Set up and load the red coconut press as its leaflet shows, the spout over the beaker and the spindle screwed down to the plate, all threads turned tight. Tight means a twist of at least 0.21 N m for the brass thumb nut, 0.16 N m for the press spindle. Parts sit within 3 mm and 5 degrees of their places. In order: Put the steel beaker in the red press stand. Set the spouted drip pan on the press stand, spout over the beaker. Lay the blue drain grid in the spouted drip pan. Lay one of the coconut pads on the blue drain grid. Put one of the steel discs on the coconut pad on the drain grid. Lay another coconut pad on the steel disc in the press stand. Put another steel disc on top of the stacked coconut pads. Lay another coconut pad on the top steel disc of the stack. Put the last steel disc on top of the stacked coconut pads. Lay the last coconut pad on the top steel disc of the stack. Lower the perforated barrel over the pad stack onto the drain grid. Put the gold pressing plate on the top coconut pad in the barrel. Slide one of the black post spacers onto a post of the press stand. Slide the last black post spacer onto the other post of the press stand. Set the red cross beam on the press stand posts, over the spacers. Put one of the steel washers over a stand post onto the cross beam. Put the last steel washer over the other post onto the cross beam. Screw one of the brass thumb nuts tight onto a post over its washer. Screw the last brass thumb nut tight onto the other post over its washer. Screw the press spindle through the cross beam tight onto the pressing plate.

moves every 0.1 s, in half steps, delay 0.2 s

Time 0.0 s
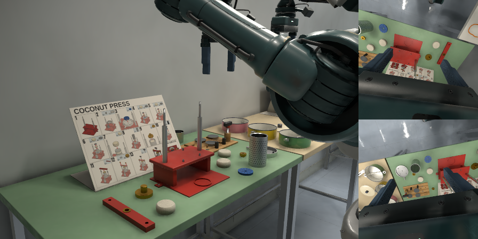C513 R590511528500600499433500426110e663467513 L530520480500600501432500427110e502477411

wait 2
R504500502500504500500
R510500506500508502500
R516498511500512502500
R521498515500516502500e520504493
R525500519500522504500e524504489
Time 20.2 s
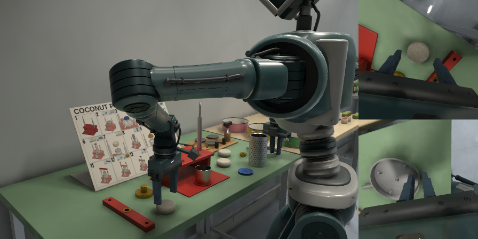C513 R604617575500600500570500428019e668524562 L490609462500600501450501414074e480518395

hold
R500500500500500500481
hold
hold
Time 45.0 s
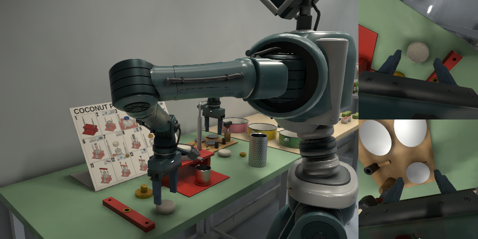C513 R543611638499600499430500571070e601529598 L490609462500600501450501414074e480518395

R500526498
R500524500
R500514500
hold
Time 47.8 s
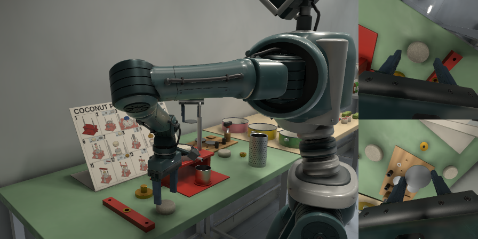C513 R512584591500600499400500495056e586522597 L490609462500600501450501414074e480518395

R461478380498444498500e429492475
R465482374500448500500e425494469
R473490373500454500500
R483500373498466500500
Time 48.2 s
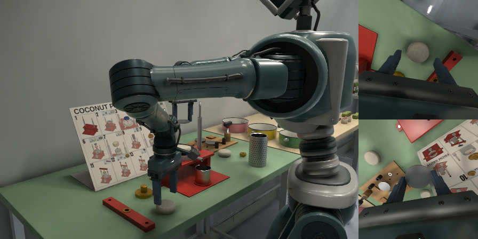C513 R503579566500600499412500453056e573519593 L490609462500600501450501414074e480518395

R495510378498478500500
R515528385500488500500
R528540405500496502500
R525542439
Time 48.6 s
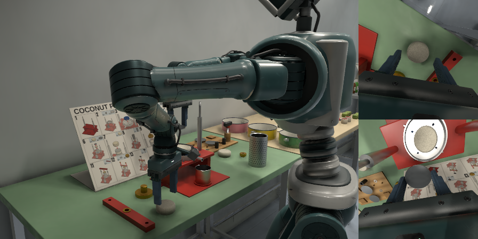C513 R499578538501600499428500431056e558520585 L490609462500600501450501414074e480519395

R515536473
R506522492
hold
hold
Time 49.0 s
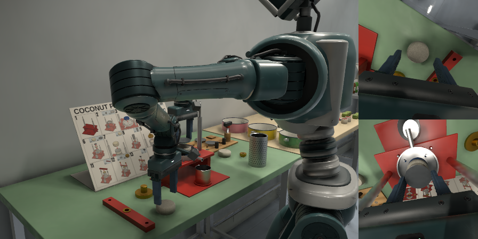C513 R504587524500600499429499430056e553525581 L490609462500600501450501414074e480519395

hold
R500506502
R498514502
R500516500
R500514500
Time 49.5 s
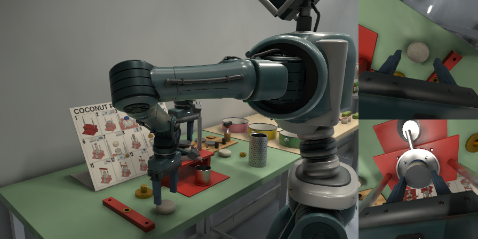C513 R504588524500600499429499430056e553526581 L490609462500600501450501414074e480519395

hold
hold
hold
R500500500500500500511
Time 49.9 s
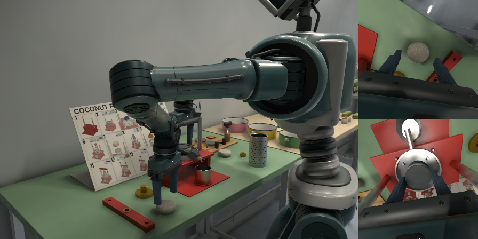C513 R504591524500600499429499430056e553527581 L490609462500600501450501414074e480519395

hold
hold
hold
R498492500
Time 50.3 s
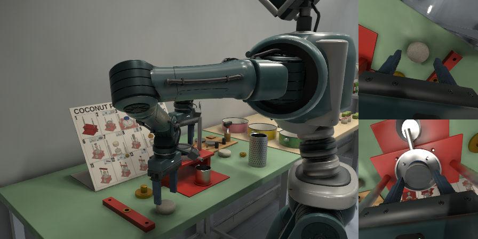C513 R504591524500600499429499430067e553527581 L490609462500600501450501414074e480519395

R496476502
R487452513500502500500
R477430533500504500500
R481418559500510500500
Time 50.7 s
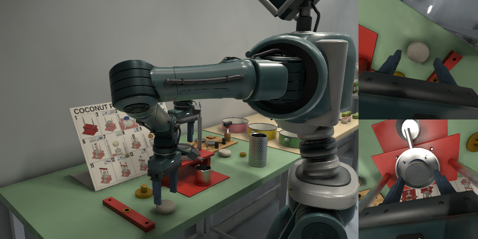C513 R503588525500600499429499430067e553526581 L490609462500600501450501414074e480519395

R504424584500514498500
R530442599500520500500
R552466604500524500500e592478552
R568488603500526500503
